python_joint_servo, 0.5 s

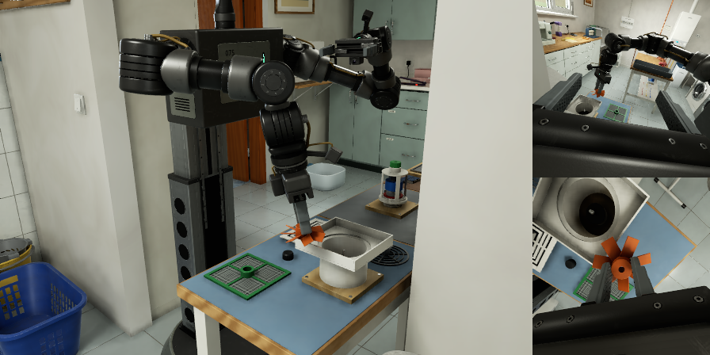R joints 95 42 -102 85 -71 6 -95, 604 -320 1017, 13 15 -98, 76 -65 0, 29. L joints 56 41 -21 138 -53 2 -80, 429 74 1323, 22 -97 -7, -98 -21 -2, 110. Torso joints 818. Base. Camera 1105 -961 1389, -65 69 -32, 74 68 -2
right.servo_j([1.664, 0.731, -1.772, 1.489, -1.240, 0.099, -1.655])
right.gripper.move(0.029)
left.servo_j([0.981, 0.708, -0.363, 2.400, -0.933, 0.043, -1.395])
left.gripper.move(0.110)
torso.move(0.818)
base.move(0.000, 0.000, 0.000)

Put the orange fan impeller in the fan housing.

right.servo_j([1.604, 0.486, -1.761, 1.360, -1.210, 0.036, -1.417])
right.gripper.move(0.000)
left.servo_j([0.983, 0.708, -0.363, 2.399, -0.933, 0.043, -1.394])
